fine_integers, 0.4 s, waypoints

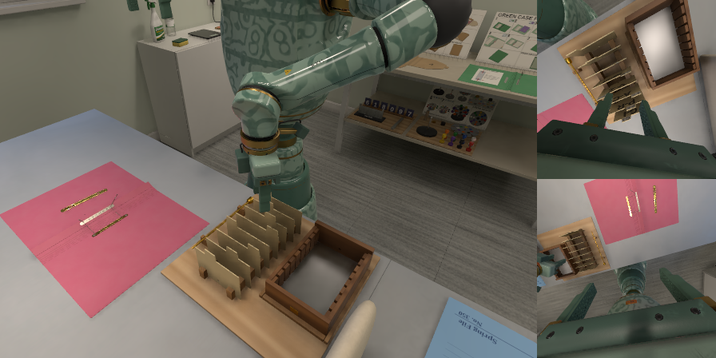R 409 -35 1268, 0 0 -100, 0 -100 0, 110. L 445 302 966, 0 0 -100, 58 81 0, 47. Base. Camera 802 623 1389, -60 -51 -62, -65 76 0
40933,-3487,126832,31404,3,-20,11000,44457,30176,96646,-9615,-29863,10,4712,0,0,0

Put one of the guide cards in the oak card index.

40982,-3468,126908,31410,6,-18,11000,46711,28482,94378,-14112,-28093,-49,2422,23,20,-3
